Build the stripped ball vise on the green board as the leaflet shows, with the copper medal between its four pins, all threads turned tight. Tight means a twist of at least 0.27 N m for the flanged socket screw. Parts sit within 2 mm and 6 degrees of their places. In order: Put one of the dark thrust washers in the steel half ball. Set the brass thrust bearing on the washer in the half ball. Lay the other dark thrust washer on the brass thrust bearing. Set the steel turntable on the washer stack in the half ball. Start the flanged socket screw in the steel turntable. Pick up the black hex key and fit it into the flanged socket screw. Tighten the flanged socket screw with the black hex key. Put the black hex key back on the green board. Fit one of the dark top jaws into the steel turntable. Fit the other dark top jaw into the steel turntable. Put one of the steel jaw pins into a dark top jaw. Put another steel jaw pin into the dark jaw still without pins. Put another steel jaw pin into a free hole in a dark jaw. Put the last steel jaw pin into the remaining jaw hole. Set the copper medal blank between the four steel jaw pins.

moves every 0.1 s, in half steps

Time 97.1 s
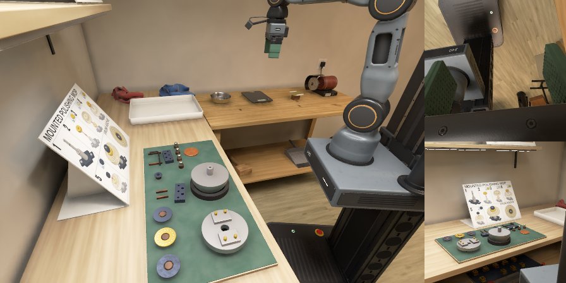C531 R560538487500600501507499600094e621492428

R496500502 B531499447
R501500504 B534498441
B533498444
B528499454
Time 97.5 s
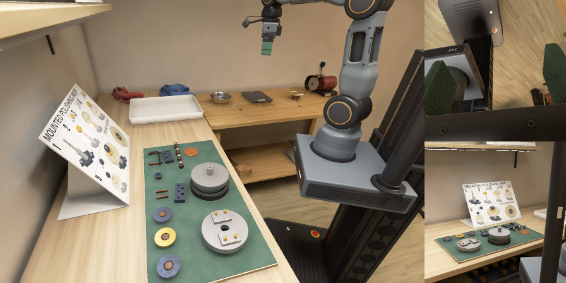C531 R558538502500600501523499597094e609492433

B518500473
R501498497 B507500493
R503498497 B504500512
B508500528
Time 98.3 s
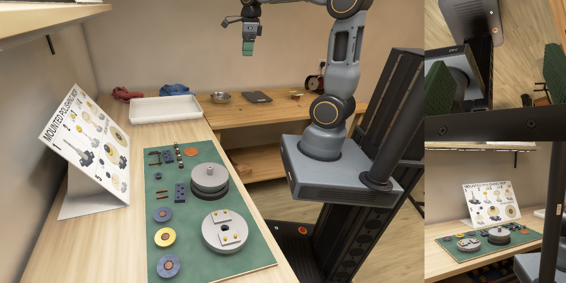C531 R534538492500600500508500600094e595492433

R498500498 B525502573
B525502573
B523502567
B520501558
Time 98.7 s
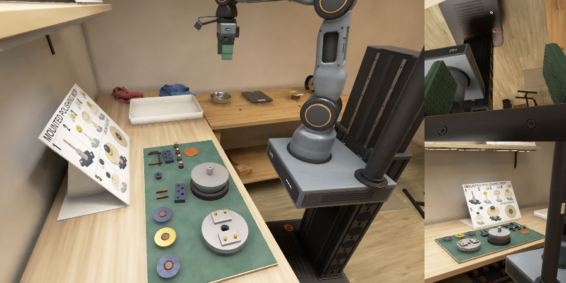C531 R511538473500600501486499599094e583492428

B516501546
B512501534
B507500520
R502498502
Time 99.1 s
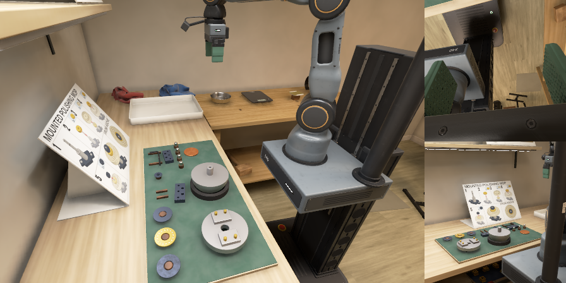C531 R503538463500600501478499598094e577492425

R504498503
R502500502
hold
hold
hold
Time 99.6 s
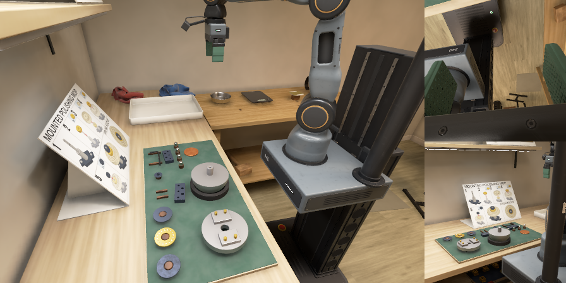C531 R503538464500600500478499598094e577492425

R498506489500500500470
R492516476
R485532455
R481546436
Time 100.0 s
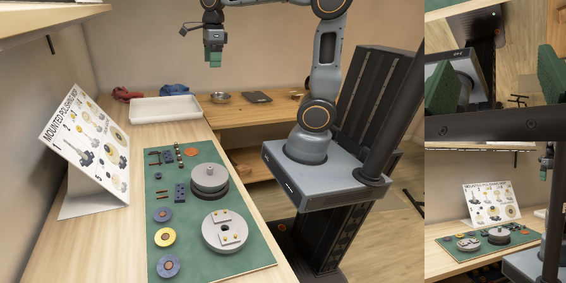C531 R501543457500600501478499598078e578491424

R475554421500498500500
R473558412
R473562410
R473562410
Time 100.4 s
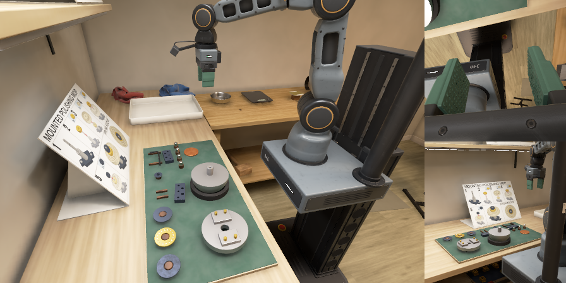C531 R496554441500600501477499597064e577491422

R473564410498498500500
R471564410
R471564410
R473562410
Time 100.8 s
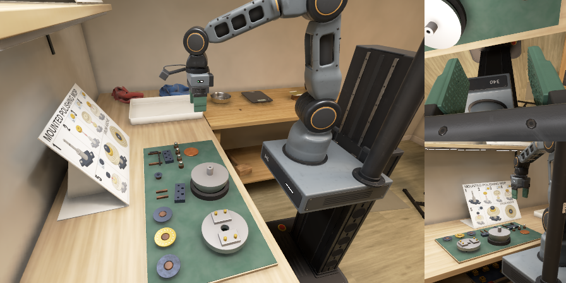C531 R490568422500600501476500597064e570493420

R473562408500498500500
R473562410
R471564410
R471564410498498502500
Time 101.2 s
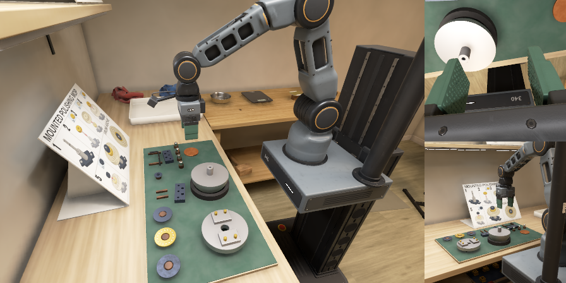C531 R483583400500600501475499597064e559496415

R471562412
R471562412
R471564410
R473564410
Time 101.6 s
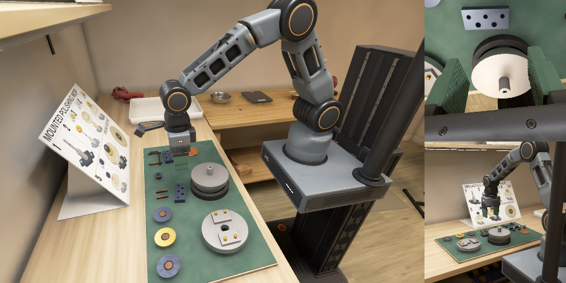C531 R478595383500600500475500597064e547503406

R471564410498498500500
R470562414
R474558418500498502500
R478552429
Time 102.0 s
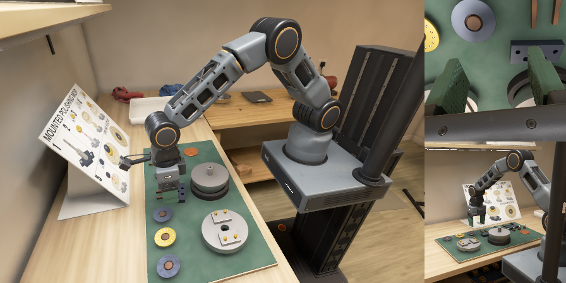C531 R472609362500600501473500596064e537514395

R485542455
R492532478
R495516493498500500500
hold
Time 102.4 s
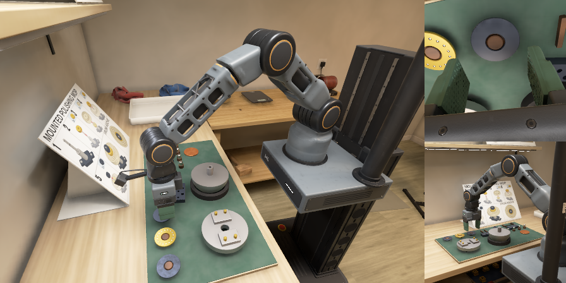C531 R470615358500600500473500596064e533520391

hold
hold
hold
R496510501
R490520500
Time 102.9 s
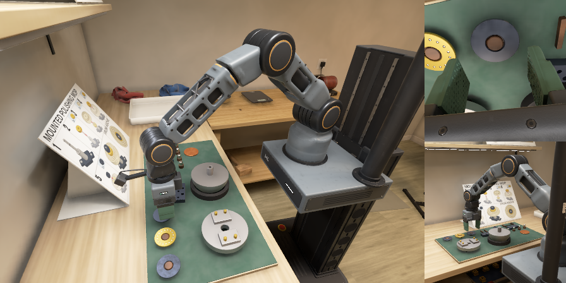C531 R470615358500600500473500596064e532521391

R486526500
R488526500
R494522499
R498518500
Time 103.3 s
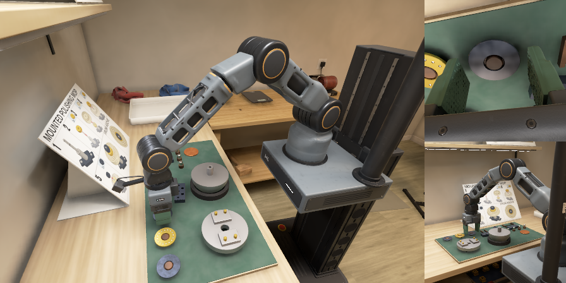C531 R467621358500600500473500596064e530525390

R500510500
hold
hold
R500500500500500500484
hold
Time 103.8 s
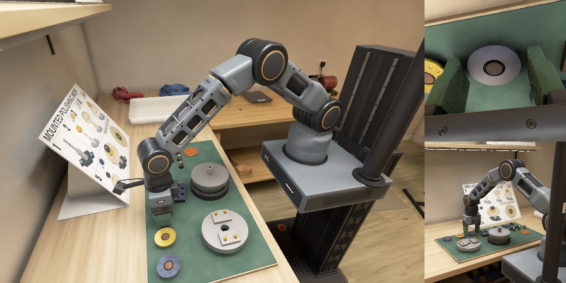C531 R467622358500600500473500596064e529525390

hold
hold
hold
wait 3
R500496500
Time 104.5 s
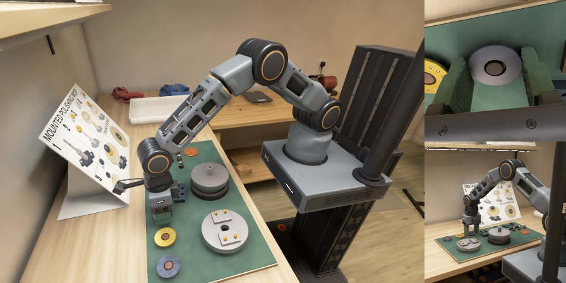C531 R467622358500600500473500596053e529525390

R502488502
R512476510
R525464522
R543456542
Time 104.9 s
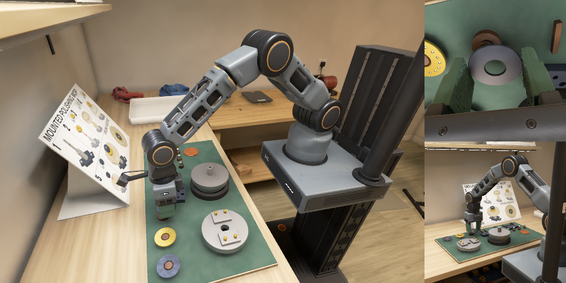C531 R471616361500600500473500596053e532521392

R559452559
R570452567
R573452569
R575452572
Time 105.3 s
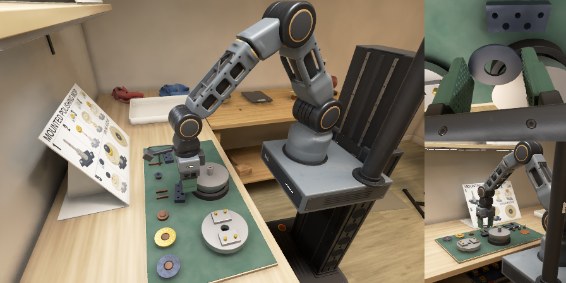C531 R486606375500600499473501596053e545506401

R573456569
R564466562
R552480552
R535498534
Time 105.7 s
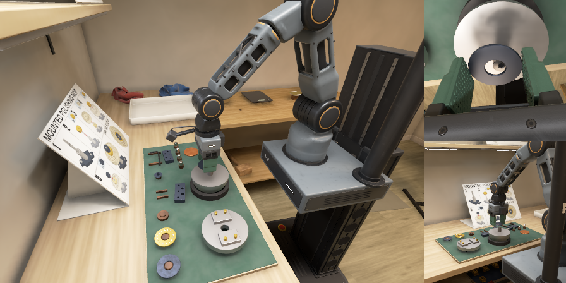C531 R499601388500600499473501596053e559497409

R517510517
R505510505
hold
hold
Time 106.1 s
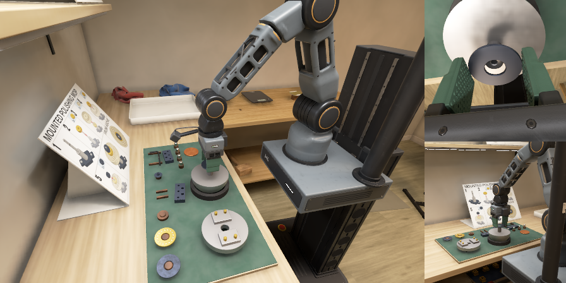C531 R500602389500600500473500596053e559496410

hold
R500502500
R500504500
R500508498
R500510498
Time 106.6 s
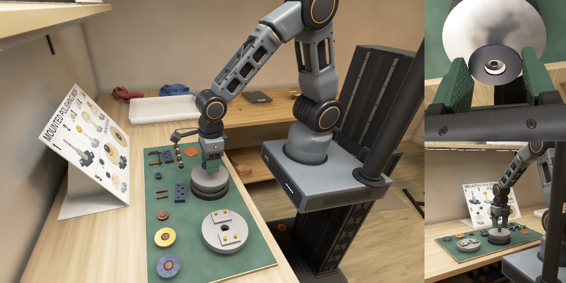C531 R500603389500600500473500596053e559497410

R500510500
R500510500
R500510500
R500510500
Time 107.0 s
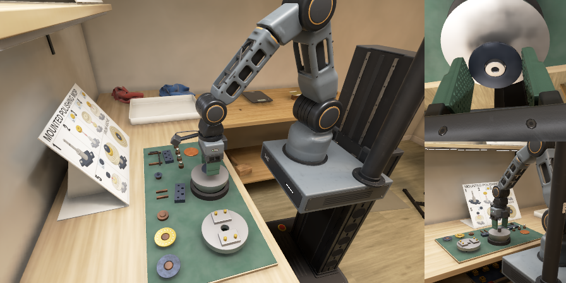C531 R500605389500600500473500596053e557497409

R500510500
R500510500
R500510500
R500510500
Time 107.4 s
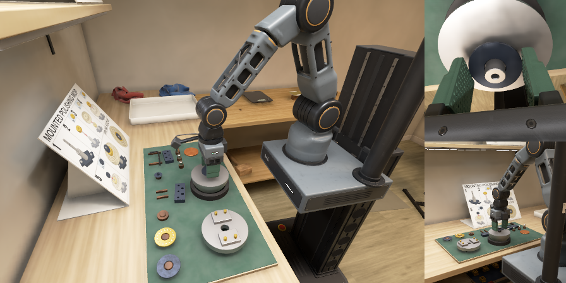C531 R500608389500600500473500596053e556498409

R500510500
R500510500
R500510500
R500510500
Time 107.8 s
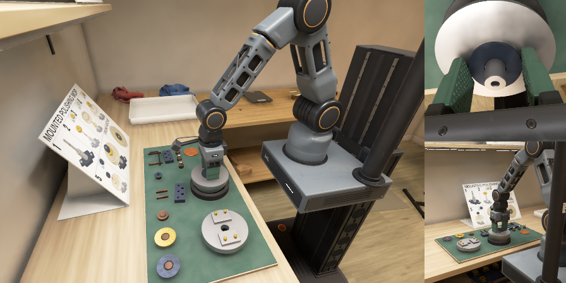C531 R500610389500600500473500596053e554499408

R500508500
hold
R500502502
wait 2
R500502500502500500510
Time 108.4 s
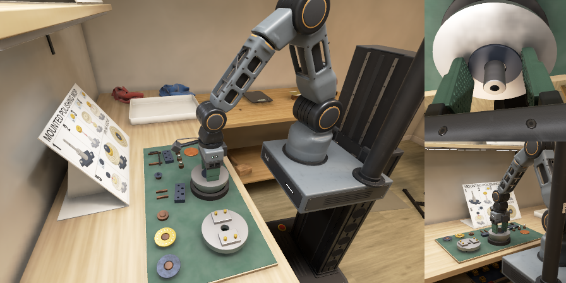C531 R500611389500600500473500596053e554499408

R500502500502498500509
hold
R500500500500500500500
hold
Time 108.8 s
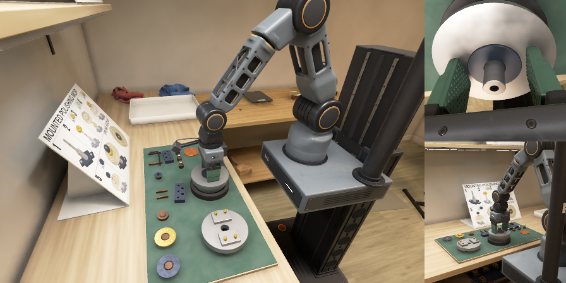C531 R500611389500600500473500596062e554499408

hold
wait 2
R500498500
R498492500500500500503
R495476493
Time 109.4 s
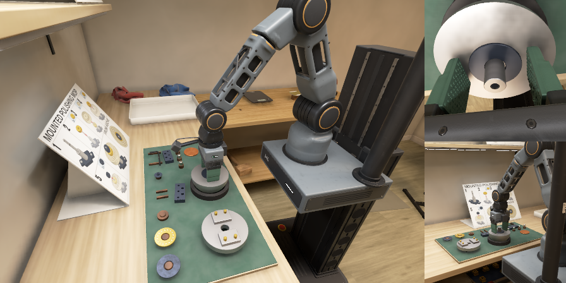C531 R500610389500600501473500596062e554499408

R491462484
R483456469
R473464455
R467484442
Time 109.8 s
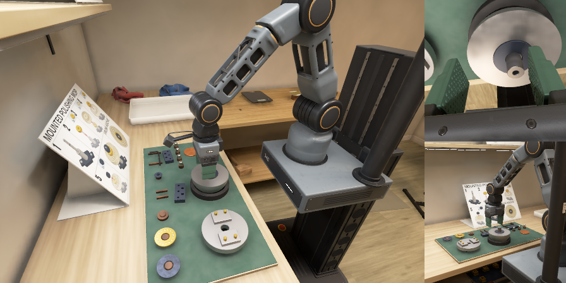C531 R496601381500600501473499596065e556498407

R463506435
R458520426
R453526419
R452530415
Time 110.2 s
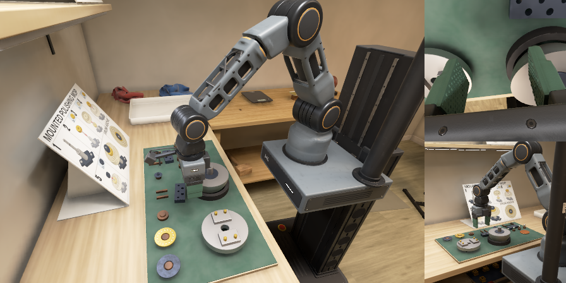C531 R487605365500600501473499596065e547505398

R452530415498500502500
R452530415
R453530417
R458528426
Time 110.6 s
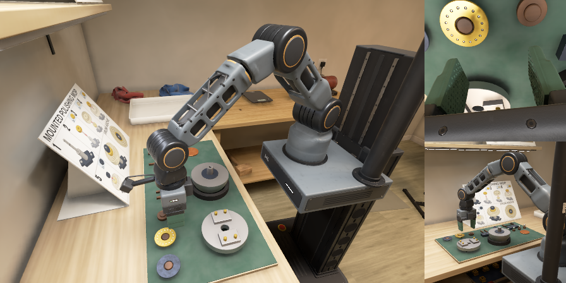C531 R477612346500600500473500596065e538517387

R465526441
R480522464
R491520484
R497512495
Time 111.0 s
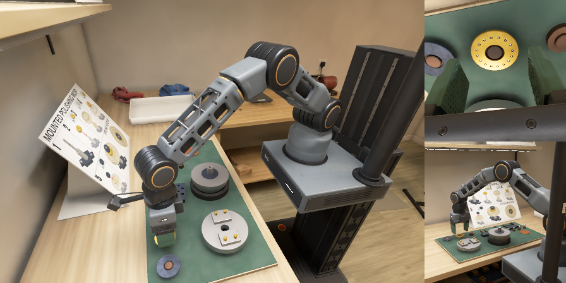C531 R473616340500600500473500596065e533526382

hold
hold
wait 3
R498500502
hold
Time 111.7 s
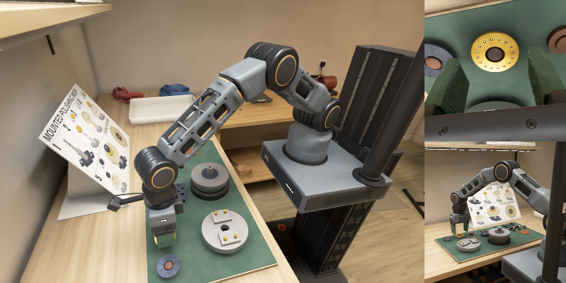C531 R472616340500600500473500596065e533526382

hold
hold
R500506500
R500514500500502498500
R502520500
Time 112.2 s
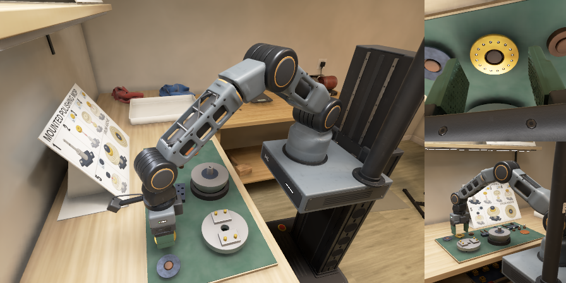C531 R472618340500600500473500596065e533527382

R502524500
R502522500
R500516500
hold
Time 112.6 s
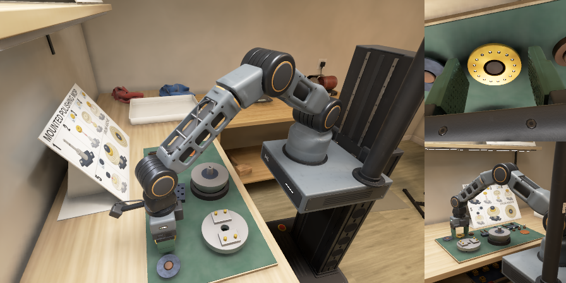C531 R473622340501600500474500596065e532529381

hold
R500500500500500500483
hold
hold
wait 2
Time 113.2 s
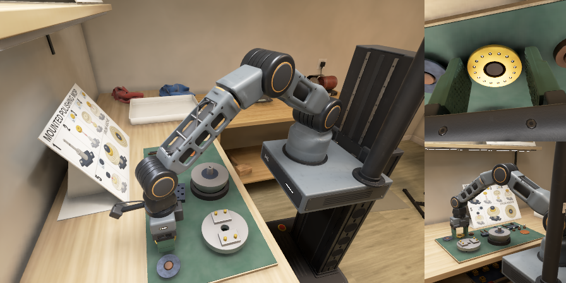C531 R473622340501600500474500596055e532530381

hold
hold
hold
R500494500500500500494
R500488502
